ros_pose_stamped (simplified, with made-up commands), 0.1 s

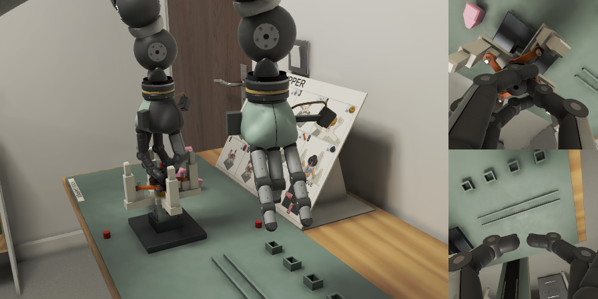R 500 -288 182, 0 0 -100, -26 -97 0, 8, tips 0 -13 129, 23 103 129, 0 12 131, -23 101 130. L 434 -6 141, -1 2 -100, 52 -86 -2, 20, tips 0 11 142, 23 8 139, 0 -27 146, -23 10 139. Base. Camera 172 -856 479, 40 86 -32, 90 -43 -4
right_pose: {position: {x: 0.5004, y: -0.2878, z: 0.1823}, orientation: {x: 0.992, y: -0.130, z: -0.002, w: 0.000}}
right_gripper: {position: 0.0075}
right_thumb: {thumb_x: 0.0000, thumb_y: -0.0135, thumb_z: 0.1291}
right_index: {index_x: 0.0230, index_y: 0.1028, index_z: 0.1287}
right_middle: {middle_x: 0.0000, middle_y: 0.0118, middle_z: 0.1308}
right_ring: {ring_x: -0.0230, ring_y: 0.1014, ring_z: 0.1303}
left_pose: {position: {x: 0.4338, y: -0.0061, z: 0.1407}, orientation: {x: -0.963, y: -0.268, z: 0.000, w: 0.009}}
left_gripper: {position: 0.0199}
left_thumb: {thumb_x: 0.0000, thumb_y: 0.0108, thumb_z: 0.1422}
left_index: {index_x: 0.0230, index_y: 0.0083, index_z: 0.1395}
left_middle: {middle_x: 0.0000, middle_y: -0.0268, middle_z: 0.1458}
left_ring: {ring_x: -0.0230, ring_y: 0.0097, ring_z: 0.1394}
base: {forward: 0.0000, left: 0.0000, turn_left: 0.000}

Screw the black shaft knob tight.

right_pose: {position: {x: 0.5008, y: -0.2878, z: 0.1822}, orientation: {x: 0.992, y: -0.130, z: -0.002, w: 0.000}}
right_gripper: {position: 0.0079}
right_thumb: {thumb_x: 0.0000, thumb_y: -0.0134, thumb_z: 0.1292}
right_index: {index_x: 0.0230, index_y: 0.1029, index_z: 0.1287}
right_middle: {middle_x: 0.0000, middle_y: 0.0119, middle_z: 0.1308}
right_ring: {ring_x: -0.0230, ring_y: 0.1030, ring_z: 0.1296}
left_pose: {position: {x: 0.4319, y: -0.0063, z: 0.1340}, orientation: {x: -0.992, y: -0.127, z: -0.002, w: 0.000}}
left_gripper: {position: 0.0045}
left_thumb: {thumb_x: 0.0000, thumb_y: -0.0130, thumb_z: 0.1282}
left_index: {index_x: 0.0230, index_y: 0.0086, index_z: 0.1394}
left_middle: {middle_x: 0.0000, middle_y: -0.0027, middle_z: 0.1398}
left_ring: {ring_x: -0.0230, ring_y: 0.0100, ring_z: 0.1394}
base: {forward: -0.0001, left: 0.0001, turn_left: 0.000}
